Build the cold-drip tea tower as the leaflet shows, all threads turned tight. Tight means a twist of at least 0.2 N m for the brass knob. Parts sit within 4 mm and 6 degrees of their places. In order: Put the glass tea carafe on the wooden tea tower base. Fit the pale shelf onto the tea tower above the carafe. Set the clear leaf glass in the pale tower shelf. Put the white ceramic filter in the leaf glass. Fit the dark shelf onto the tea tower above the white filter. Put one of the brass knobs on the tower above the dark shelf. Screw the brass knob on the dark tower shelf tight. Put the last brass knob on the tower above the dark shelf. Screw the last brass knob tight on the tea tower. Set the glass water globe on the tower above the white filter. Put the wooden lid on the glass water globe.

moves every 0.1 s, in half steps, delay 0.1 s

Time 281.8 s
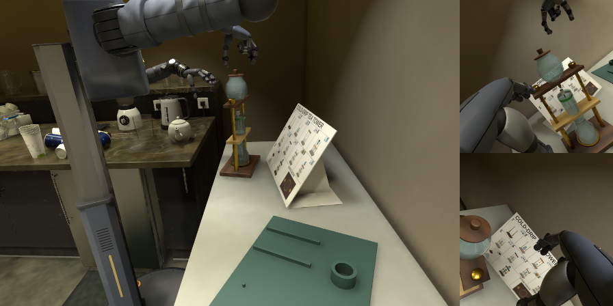C522 R507516501501600503592497539083t515498624i524596625m507595625r490540566l478539559e515479416 L464548575539583460425554539096t515512623i521394624m504394625r487393622l472396602e355542587

hold
hold
hold
hold
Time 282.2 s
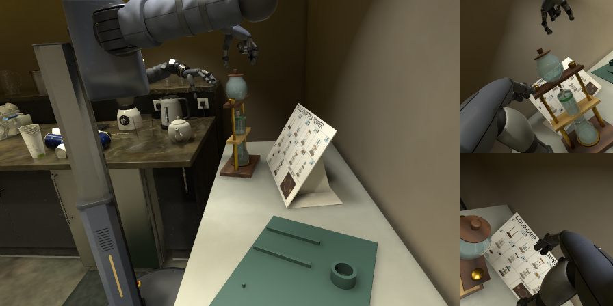C522 R507516501501600503592497539083t515498624i524596625m507595625r490540566l478539559e515479416 L464548575539583460425554539096t515512623i521394624m504394625r487393622l472396602e355542587

hold
hold
hold
hold
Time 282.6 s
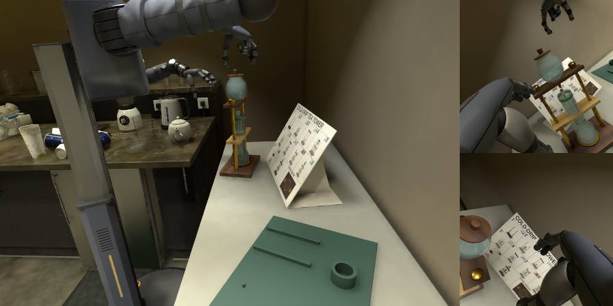C522 R507516501501600503592497539083t515498624i524596625m507595625r490540566l478539559e515479416 L464548575539583460425554539096t515512623i521394624m504394625r487393622l472396602e355542587

done
